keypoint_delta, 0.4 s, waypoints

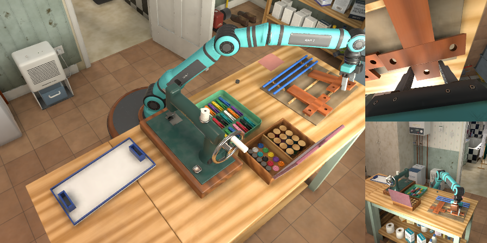R 794 939 1017, 18 96 -21, 75 0 66, 60. Camera 996, 0 77 64, 100 0 0

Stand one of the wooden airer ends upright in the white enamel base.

R467380538467509544460509538
